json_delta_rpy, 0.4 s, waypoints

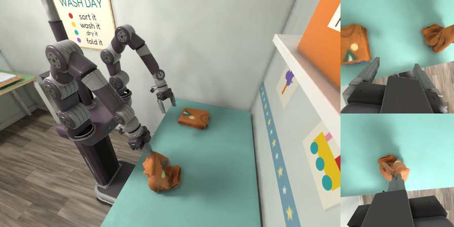R 441 -198 1078, 38 2 -92, 5 -100 -1, 2. L 400 190 1046, 34 -15 -93, -37 -93 1, 94. Base. Camera 673 -588 1662, -25 74 -63, 95 32 0

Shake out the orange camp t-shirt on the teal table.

{"right": {"position": {"x": 18.3, "y": 35.8, "z": 81.2}, "rotation": {"roll": 1.1, "pitch": -13.6, "yaw": 4.7}, "grip": 0.01}, "left": {"position": {"x": -11.4, "y": -2.1, "z": 10.2}, "rotation": {"roll": -3.3, "pitch": -7.7, "yaw": -8.3}}, "base": {"forward": 0.1, "left": 0.3, "turn_left": 0.0}}
